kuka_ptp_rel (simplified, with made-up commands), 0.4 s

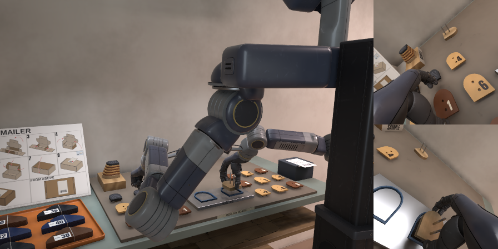R joints 13 54 -86 95 20 -79 66, 468 53 63, 2 0 -100, 97 24 2, 61, tips 15 8 124, 24 84 125, 6 84 125, -10 42 56, -22 41 51. L joints 97 43 -92 107 30 -66 23, 444 379 52, 2 1 -100, -97 -25 -2, 78, tips 15 0 125, 24 -93 126, 6 -93 125, -10 -40 66, -21 -39 60. Torso joints 604. Base. Camera -574 486 497, 96 -23 -18, -23 -97 1

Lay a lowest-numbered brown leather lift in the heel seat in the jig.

R: PTP_REL {A1 0.47, A2 -0.96, A3 -0.15, A4 -0.02, A5 -1.38, A6 0.41, A7 1.49}
R: GRIP(46.4)
R: SET_thumb({thumb_x 1.7, thumb_y 0.0, thumb_z 0.1})
L: PTP_REL {A1 0.84, A2 -0.82, A3 -1.27, A4 -1.39, A5 -0.31, A6 1.90, A7 -1.22}
L: GRIP(73.4)
L: SET_thumb({thumb_x -0.1, thumb_y -3.3, thumb_z 0.0})
L: SET_index({index_x -0.1, index_y 3.0, index_z 0.0})
L: SET_middle({middle_x 0.0, middle_y 3.8, middle_z 0.0})
